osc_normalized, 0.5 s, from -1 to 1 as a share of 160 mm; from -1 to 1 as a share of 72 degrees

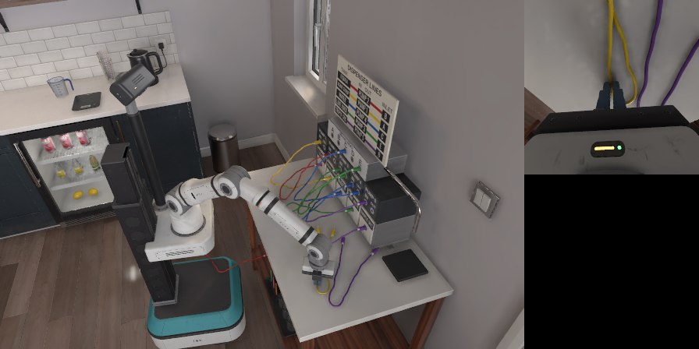R 571 -429 793, 3 7 -100, 93 -36 0, 5. Base. Camera 333 -1244 1997, 6 78 -63, 99 -12 -6

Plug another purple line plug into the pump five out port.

[-0.190, -0.315, 0.000, 0.000, 0.000, -0.031, 1.00, 0.000, 0.000, 0.000]
